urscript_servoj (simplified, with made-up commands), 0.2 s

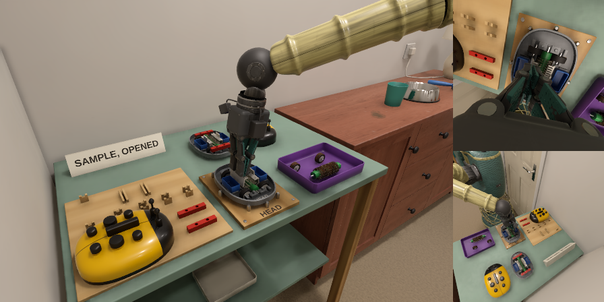R joints 143 40 34 106 -48 -60 48, 724 -240 882, 4 17 -98, -22 -96 -17, 2. Torso joints 410. Camera 336 172 1244, 63 -60 -49, -69 -72 -1
servoj([2.4995, 0.6937, 0.5849, 1.8428, -0.8358, -1.0506, 0.8452])
rq_move(250)
set_torso([0.410])

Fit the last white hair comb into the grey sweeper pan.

servoj([2.4944, 0.6926, 0.5813, 1.8448, -0.8386, -1.0424, 0.8454])
rq_move(255)
